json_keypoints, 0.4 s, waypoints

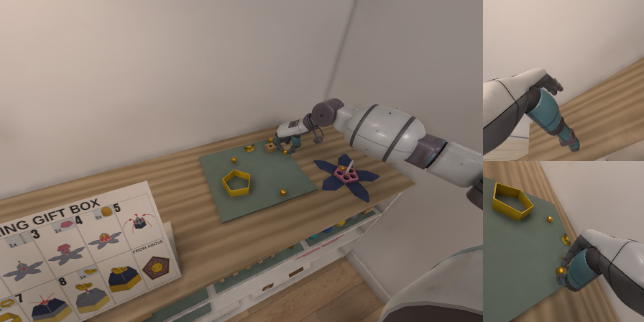R 711 -478 891, 12 -13 -98, 76 64 1, 7, tips 22 39 153, 24 77 155, 8 54 84. L 714 370 1196, 0 0 -100, -100 0 0, 119, tips 22 14 152, 30 -130 154, 6 -130 154. Base. Head -24 44. Camera 183 -33 1464, 66 -29 -70, -41 -91 0
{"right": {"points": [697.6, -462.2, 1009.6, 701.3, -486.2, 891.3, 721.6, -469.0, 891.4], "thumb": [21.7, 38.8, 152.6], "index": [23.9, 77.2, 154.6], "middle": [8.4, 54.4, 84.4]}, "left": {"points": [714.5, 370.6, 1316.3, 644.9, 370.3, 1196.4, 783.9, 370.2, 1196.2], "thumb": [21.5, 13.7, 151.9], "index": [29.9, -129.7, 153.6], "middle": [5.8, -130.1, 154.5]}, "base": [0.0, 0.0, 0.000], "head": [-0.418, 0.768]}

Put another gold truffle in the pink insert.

{"right": {"points": [636.9, -529.1, 1035.7, 634.7, -549.2, 917.0, 653.7, -542.9, 917.2], "thumb": [22.5, 45.2, 151.0], "index": [24.7, 70.9, 152.9], "middle": [8.4, 54.4, 79.6]}, "left": {"points": [713.8, 370.2, 1316.7, 644.3, 370.0, 1196.8, 783.3, 370.0, 1196.7]}, "base": [0.1, 0.0, 0.000], "head": [-0.417, 0.767]}
